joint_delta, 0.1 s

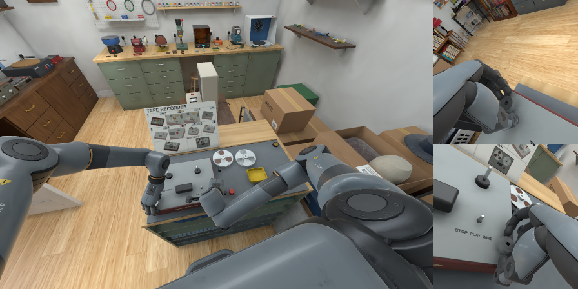R joints 41 46 -98 118 5 -90 131, 400 -107 68, 1 0 -100, 87 -49 0, 20, tips 17 21 108, 26 72 109, 6 43 75, -13 40 67. L joints 85 30 -127 70 -61 76 5, 439 158 84, 0 0 -100, 79 -62 1, 35, tips 17 -21 124, 26 -73 125, 6 -73 125, -15 -73 121. Torso joints 831. Base. Head -19 49. Camera 124 -26 753, 62 -22 -75, -33 -94 0

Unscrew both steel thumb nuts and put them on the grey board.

R502502499502499502497496t500505500i499495500m500500499r500500500 L499501501498502500502494t500495500i500505500m500505500r500505500
